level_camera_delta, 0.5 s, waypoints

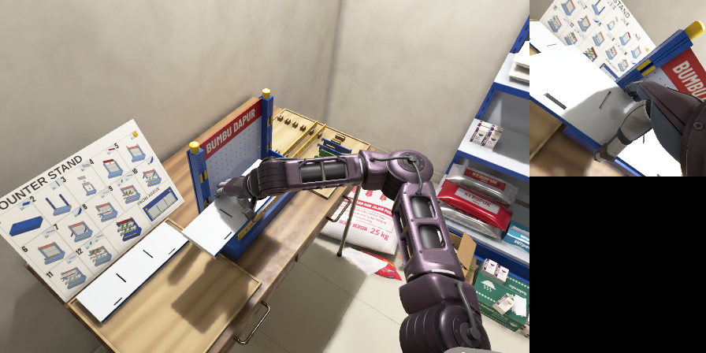R -67 683 552, -2 100 7, -80 -5 59, 81, tips 12 -15 100, 18 98 98, 3 97 100, -11 98 97, -23 91 83. Base. Camera 873, 0 72 70, 100 0 0

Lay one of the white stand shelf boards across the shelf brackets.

R549511600500500500500t499525505i499486504m500489502r500495502l500501499 B500500500
